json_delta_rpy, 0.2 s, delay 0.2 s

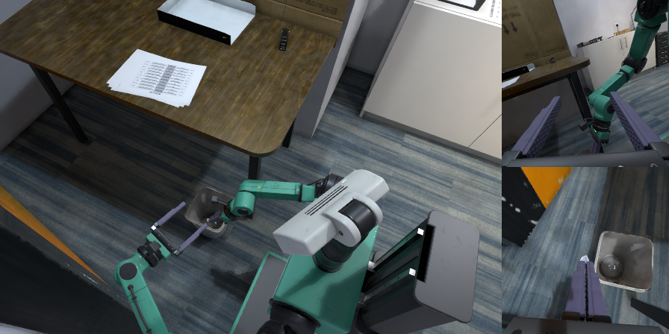R 458 -162 393, 53 15 -83, 14 -99 -9, 2. L 427 -23 732, -27 -96 -7, -94 28 -20, 80. Camera 135 284 1646, 20 -50 -84, -90 -43 4

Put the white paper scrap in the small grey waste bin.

{"right": {"position": {"x": -0.4, "y": 0.5, "z": -17.6}, "grip": 0.00}, "left": {"position": {"x": -0.4, "y": -0.5, "z": -17.6}}}
